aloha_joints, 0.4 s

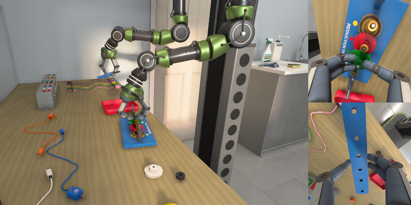R joints 20 -11 105 -15 -58 -156, 424 -368 145, -2 1 -100, -77 64 2, 33, tips 0 -26 145, 12 24 146, -12 24 146. L joints -19 -8 87 -16 -46 -152, 427 122 45, -9 0 -100, 100 2 -9, 13, tips 0 15 128, 12 -15 130, -12 -15 130. Torso joints 835. Base. Camera 649 807 374, -38 -86 -33, -92 40 2
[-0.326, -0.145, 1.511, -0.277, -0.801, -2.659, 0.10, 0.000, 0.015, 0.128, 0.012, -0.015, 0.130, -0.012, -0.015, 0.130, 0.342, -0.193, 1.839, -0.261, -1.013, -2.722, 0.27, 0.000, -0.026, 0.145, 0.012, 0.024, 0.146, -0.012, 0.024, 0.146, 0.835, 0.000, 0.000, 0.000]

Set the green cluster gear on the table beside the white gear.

[-0.319, -0.174, 1.680, -0.244, -0.936, -2.710, 0.00, 0.000, 0.010, 0.126, 0.012, -0.011, 0.128, -0.012, -0.011, 0.129, 0.342, -0.193, 1.840, -0.261, -1.014, -2.722, 0.15, 0.000, -0.006, 0.138, 0.012, 0.007, 0.140, -0.012, 0.008, 0.140, 0.835, 0.000, 0.000, 0.000]
